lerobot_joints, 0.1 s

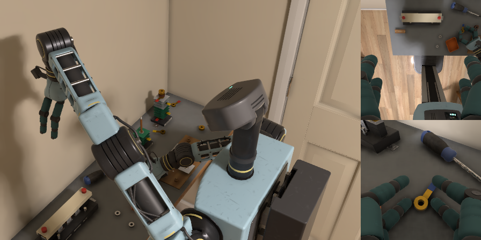R joints 6 51 -37 109 40 -20 94, 509 -155 28, 69 52 -50, 60 -80 0, 29, tips 19 -23 131, 19 23 131, -19 22 131, -19 -22 131. L joints 144 2 -138 39 -26 111 -65, 505 119 514, 0 0 -100, 0 -100 0, 112, tips 19 66 131, 19 -66 131, -19 -66 131, -19 66 131. Torso joints 705. Base. Camera -214 786 1302, 38 -67 -64, -86 -51 3
{"right_j1.pos": 5.8, "right_j2.pos": 51.0, "right_j3.pos": -37.5, "right_j4.pos": 108.7, "right_j5.pos": 40.0, "right_j6.pos": -20.4, "right_j7.pos": 93.5, "right_grip.pos": 26, "right_thumb_x.pos": 18.6, "right_thumb_y.pos": -23.0, "right_thumb_z.pos": 131.4, "right_index_x.pos": 18.6, "right_index_y.pos": 22.7, "right_index_z.pos": 131.1, "right_middle_x.pos": -18.6, "right_middle_y.pos": 22.2, "right_middle_z.pos": 131.1, "right_ring_x.pos": -18.6, "right_ring_y.pos": -21.7, "right_ring_z.pos": 131.0, "left_j1.pos": 143.8, "left_j2.pos": 1.7, "left_j3.pos": -138.3, "left_j4.pos": 39.0, "left_j5.pos": -26.1, "left_j6.pos": 111.0, "left_j7.pos": -64.9, "left_grip.pos": 100, "left_thumb_x.pos": 18.6, "left_thumb_y.pos": 66.1, "left_thumb_z.pos": 131.0, "left_index_x.pos": 18.6, "left_index_y.pos": -66.1, "left_index_z.pos": 131.0, "left_middle_x.pos": -18.6, "left_middle_y.pos": -66.1, "left_middle_z.pos": 131.0, "left_ring_x.pos": -18.6, "left_ring_y.pos": 66.1, "left_ring_z.pos": 131.0, "t1.pos": 704.9, "forward.pos": 0.0, "left.pos": 0.0, "turn_left.pos": 0.0}

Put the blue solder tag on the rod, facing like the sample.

{"right_j1.pos": 6.0, "right_j2.pos": 50.9, "right_j3.pos": -37.7, "right_j4.pos": 108.5, "right_j5.pos": 40.1, "right_j6.pos": -20.4, "right_j7.pos": 93.4, "right_grip.pos": 17, "right_thumb_x.pos": 18.6, "right_thumb_y.pos": -17.6, "right_thumb_z.pos": 131.2, "right_index_x.pos": 18.6, "right_index_y.pos": 18.2, "right_index_z.pos": 130.7, "right_middle_x.pos": -18.6, "right_middle_y.pos": 17.2, "right_middle_z.pos": 130.9, "right_ring_x.pos": -18.6, "right_ring_y.pos": -16.7, "right_ring_z.pos": 131.0, "left_j1.pos": 143.7, "left_j2.pos": 1.5, "left_j3.pos": -138.3, "left_j4.pos": 38.6, "left_j5.pos": -26.2, "left_j6.pos": 111.2, "left_j7.pos": -65.0, "left_grip.pos": 100, "left_thumb_x.pos": 18.6, "left_thumb_y.pos": 66.1, "left_thumb_z.pos": 131.0, "left_index_x.pos": 18.6, "left_index_y.pos": -66.1, "left_index_z.pos": 131.0, "left_middle_x.pos": -18.6, "left_middle_y.pos": -66.1, "left_middle_z.pos": 131.0, "left_ring_x.pos": -18.6, "left_ring_y.pos": 66.1, "left_ring_z.pos": 131.0, "t1.pos": 704.8, "forward.pos": 0.1, "left.pos": 0.0, "turn_left.pos": 0.0}
